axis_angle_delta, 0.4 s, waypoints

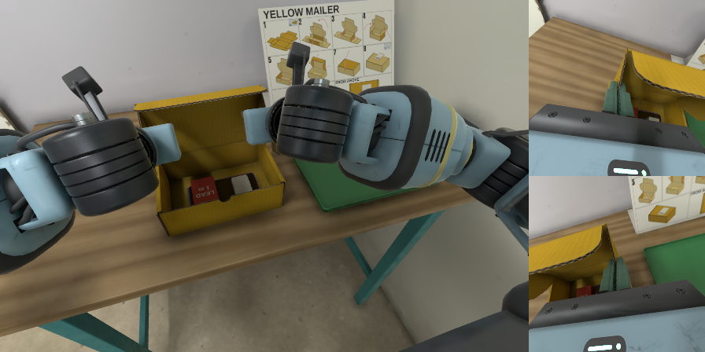R 585 -143 994, 85 -3 -52, -4 -100 -1, 3. L 584 69 993, 86 3 -52, 4 -100 2, 3. Base. Head -17 46. Camera 209 -23 1256, 67 -20 -72, -29 -96 0

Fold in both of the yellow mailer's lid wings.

right position: -1.6 0.5 -2.0; rotation: 0.17 -0.82 -0.54 14.6; gripper: 0.4
left position: -1.7 -0.6 -2.0; rotation: -0.16 -0.84 0.52 14.1; gripper: 0.4
base: 0.0 0.0 0.0
head: 0.1 0.0
